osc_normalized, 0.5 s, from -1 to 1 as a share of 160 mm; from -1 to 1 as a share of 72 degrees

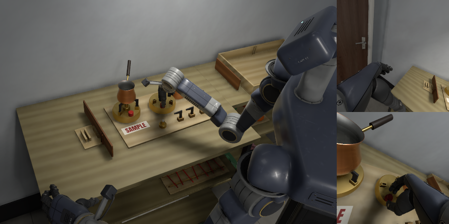R 518 -368 72, -1 1 -100, 45 -89 -1, 26, tips 15 27 124, 24 68 126, 7 67 125, -10 41 62, -22 40 56. L 520 311 269, 31 -72 -62, -95 -24 -20, 96, tips 15 12 123, 21 -106 124, 4 -106 125, -13 -107 122, -28 -104 102. Base. Camera 160 736 1052, 21 -72 -67, -93 -35 8

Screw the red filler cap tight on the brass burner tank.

[-0.003, -0.001, -0.051, -0.007, -0.004, 0.574, 0.66, -0.003, 0.027, 0.000, 0.000, -0.045, -0.006, -0.004, -0.033, 0.001, 0.000, -0.007, 0.016, 0.005, -0.007, 0.017, 0.002, -0.001, -0.001, 0.000, 0.000, 0.000, -1.00, 0.000, 0.000, 0.000, 0.000, 0.000, 0.000, 0.000, 0.000, 0.000, 0.000, 0.000, 0.000, 0.000, 0.000, 0.000, 0.000, 0.000, 0.000]
